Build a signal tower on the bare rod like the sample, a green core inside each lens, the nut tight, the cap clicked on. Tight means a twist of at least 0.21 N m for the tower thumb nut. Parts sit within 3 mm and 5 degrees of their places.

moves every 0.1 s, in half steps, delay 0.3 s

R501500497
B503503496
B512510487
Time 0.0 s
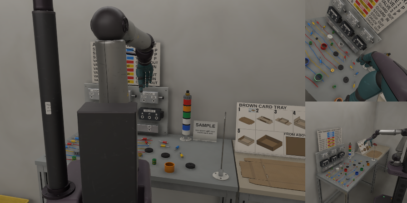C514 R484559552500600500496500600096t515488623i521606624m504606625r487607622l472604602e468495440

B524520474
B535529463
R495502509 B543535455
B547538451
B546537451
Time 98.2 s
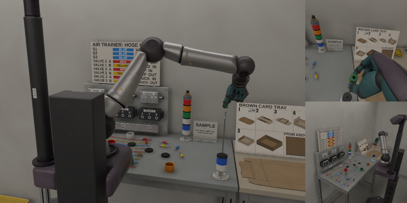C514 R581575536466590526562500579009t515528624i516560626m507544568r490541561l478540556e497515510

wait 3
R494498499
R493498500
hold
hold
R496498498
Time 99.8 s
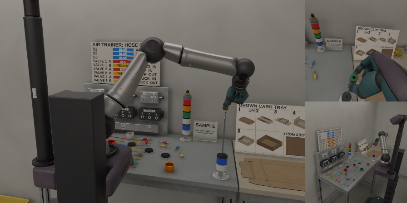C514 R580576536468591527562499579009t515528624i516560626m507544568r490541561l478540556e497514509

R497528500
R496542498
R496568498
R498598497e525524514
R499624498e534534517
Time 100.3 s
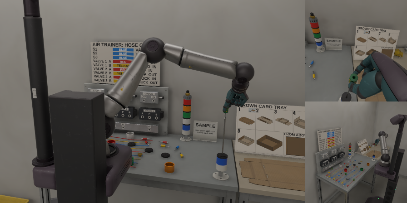C514 R580580536468591528562498579009t515528624i516560626m507544568r490541561l478540556e498515510

R497640500e542544517
R497648500e548550515
R496648498e549556514
R496640498e550556511
R498626497e545556508
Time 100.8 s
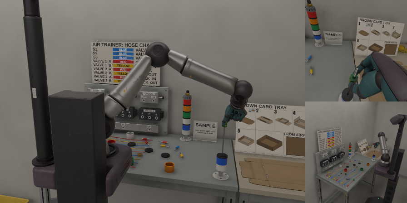C514 R581601536468591528562498579009t515528624i516560626m507544568r490541561l478540556e504522512

R498596497e535544505
R496566498e524532503
R496536498e512518504
hold
hold
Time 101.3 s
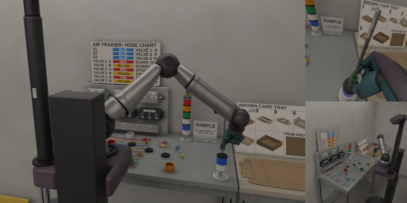C514 R581628535468591528562498579009t515528624i516560626m507544568r490541561l478540556e513532514

hold
R497498500502496499500t500503500i500497499
R497498500502492499500t500501500i500499500
R497498500500490500500t500499500i500501500
R499494498500492500500t500497500i500503500
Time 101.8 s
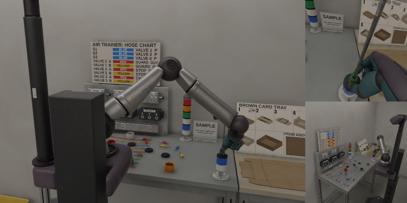C514 R580630536468591528562498579009t515528624i516560626m507544568r490541561l478540556e514533514

R507478495500494500500t500495500i499505500
R515456490t500484500i500520499m500500502r500500502l500500502
R524422483t500476500i499527500m500499504
R531394478t500483500r500499503
R531372478i500512500m499500504r500500502l501500502
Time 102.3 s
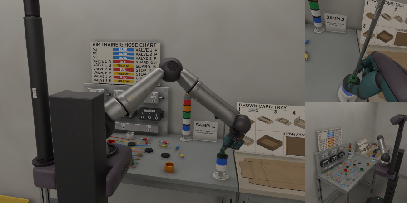C514 R581627535467591526557498582019t515522624i515567626m507544569r490541562l478540556e514533513

R527360479r500500502e478466483
R514354482r500500502
R504352488l500500501
R486354498
R474362508500498500500
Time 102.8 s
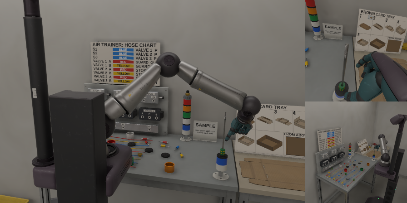C514 R587604531467591526557497582047t515504624i515589626m506544574r490540565l479539559e511527509

R452386526
R433414547e428448516
R415450570
R401482585498498501500
R395510594
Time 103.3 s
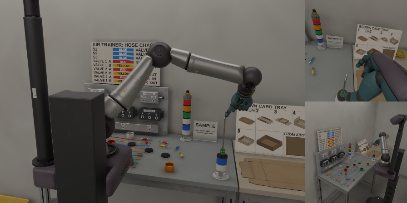C514 R582579534467591526557497582047t515504624i515590626m506544574r490540566l478539559e500517508

R394530597
R397544597500498500500
R399552596500498500500
R401558595e441484520
R402562594500498500500
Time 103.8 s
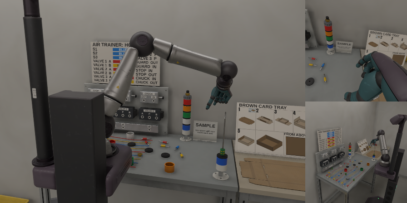C514 R563580552466591525556498583047t515504624i515590626m506544574r490540566l478539559e484508513

R404564593
R405564594500498500500
R405564594
R405564594498498501500
R404564593
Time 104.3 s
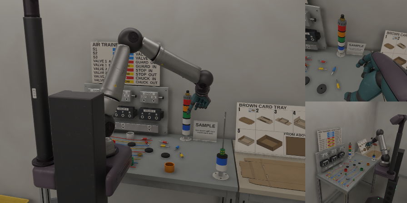C514 R544593572466591525555498583047t515504624i515590626m506544574r490540566l478539559e474505516

R404562593500498500500
R402562594500498500500
R404562593e477516543
R405562594500498500500
R405562594
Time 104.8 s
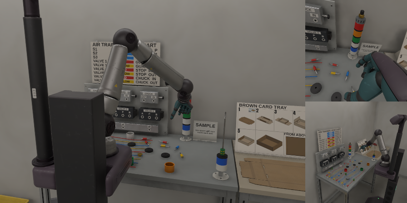C514 R523607593465591523554499584047t515504624i515590626m506544574r490540566l478539559e469506522

R402562594500498500500
R404562593
R402560594
R403560595
R403560595500500500500e471544562
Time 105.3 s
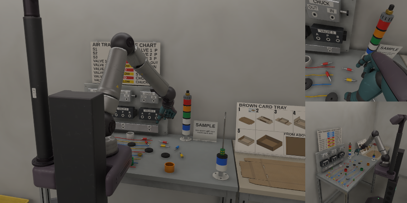C514 R504619612464591522553500585047t515504624i515590626m506544574r490540566l478539559e465511531

R405560594e469550564
R404558593500498500500e466554563
R402558594
R403558595
R403558595
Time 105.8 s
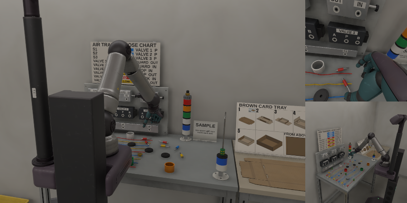C514 R485631631464591522552500585047t515504624i515590626m506544574r490540566l478539559e460520543

R409554589
R414550583
R428542571
R441534559
R463520538
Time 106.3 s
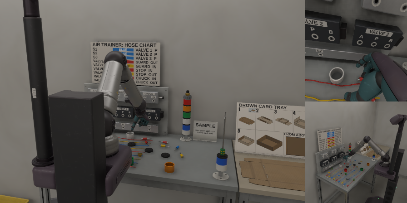C514 R469642647464591521552500586047t515504624i515590626m506544574r490540566l478539559e453532554

hold
hold
hold
hold
hold
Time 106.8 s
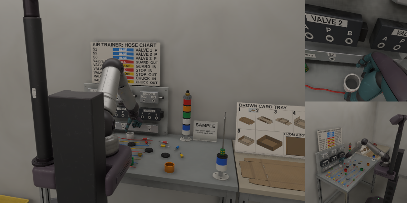C514 R461646655464591522552500586047t515504624i515590626m506544574r490540566l478539559e450538558

hold
R502500496
R504500495
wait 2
R502498496
hold
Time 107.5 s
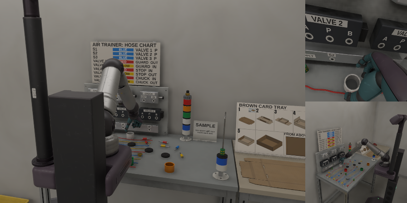C514 R461646655464591522552500586047t515504624i515590626m506544574r490540566l478539559e451538558

hold
R504516499t500505500i500497500
R505532504
R505548504i500497500
R504554502t500504500i500496500
R503548500t500504500
R502536499i500496500
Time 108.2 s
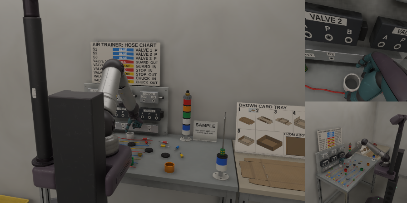C514 R462649656464591522552500586042t515508624i515587626m506544574r490540566l478539559e451541560

R503522498t500503500i500496500
Rt500503500i500496500
Rt500503500i500496500
Rt500503500i500495500
Rt500504500i500495500
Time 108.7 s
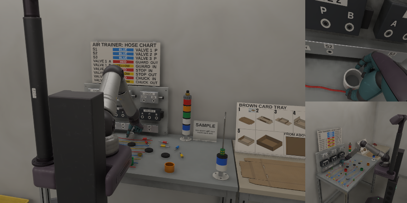C514 R462658656464591522552500586034t515513624i515581626m506544574r490540566l478539559e450547563

Rt500504500i500494500
Rt500502500i500497500
Rt500506499i500493499m500500498r500500498l500500499
Rt501511498i501489498m500500497r500500497l501500497
Ri501488498
R500494497t500511498m500500497r500500497
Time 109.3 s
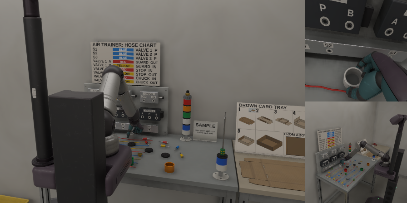C514 R462658656464591522552500586030t515516625i515577626m506544574r490540566l478539559e450547563

R503478493t500509499i501491499m500500497r500500497l501500498
R510454486t500508499i501492499m500500497l500500498
R525426470t501507500i501493499m500500497r500500497l500500498
R543406453t500506500i500494499m501500497l500501498
R560400433r499501499
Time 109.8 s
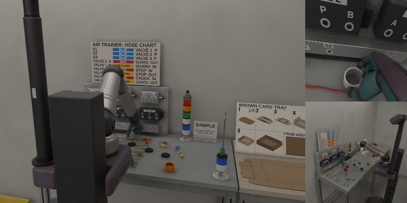C514 R462655656464591522552500586029t515516624i515576626m506544569r491540561l479540555e450545562

R573402419t500506499i500495499
R580410409t500505499m500500501l500500501
R585416406500502500500
R587424402i501495500m500500502r500501501
R590428399498504501500i501496500
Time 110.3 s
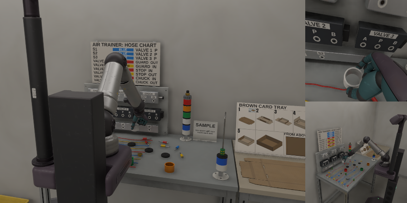C514 R473637644464591522552499585029t515516624i514576625m507544566r490541559l479541554e456528551

R592430398t500505500
R592432398
R592434398500502500500m500500501l500500501
R592434398500504500500r500500501
R593432400
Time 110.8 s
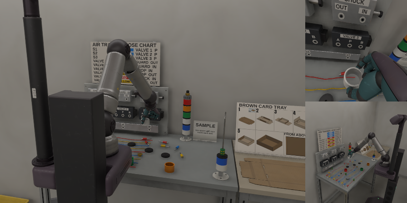C514 R491622625465591523554500584030t515516624i515576626m507544568r490541560l478540555e461514537

R593430400498504501500
R593430400e505470448
R592428401498504501500e503474452
R590428402500504500500
R591426404500504500500
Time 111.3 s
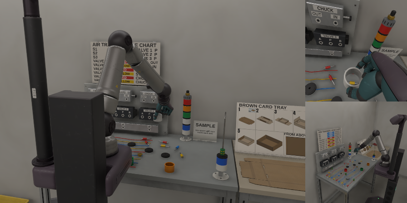C514 R509609606465591524556500583030t515516624i515576626m507544569r490541561l478540556e464507524

R592422405500504500500
R592420408
R592420408500504500500
R592422408
R595426406500504500500
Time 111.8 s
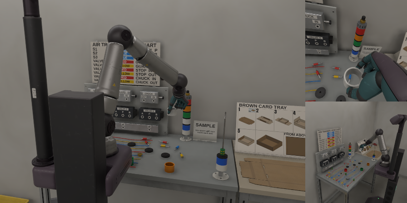C514 R528594587466591525558500581030t515516624i515576626m507544569r490541561l478540556e465503515

R597430405
R597434402498504501500
R599440401e547514501
R598444399500504500500e556518502
R599448398
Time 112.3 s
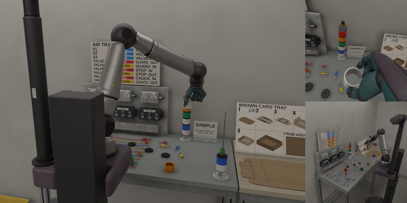C514 R547580569466591525560500580030t515516624i515576626m507544569r490541561l478540556e470502511

R601454397
R601462397500502500500
R599478398
R592496405
R570524426
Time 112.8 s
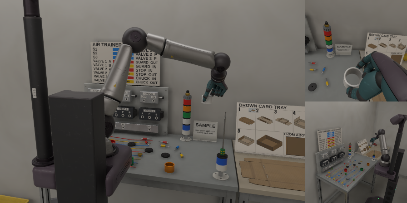C514 R567570550467591526561500579030t515516624i515576626m507544569r490541561l478540556e483507511

R547554449
R524588471
R510616486e535532512
R501634494e534534517
R498644497e538540519
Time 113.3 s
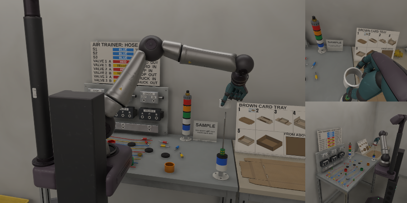C514 R581576536467591526562500579030t515516624i515576626m507544569r490541561l478540556e497514508

R497648500e542542517
R496648498e546548514
R496646498e548552513
R498638497e549556510
R496616498
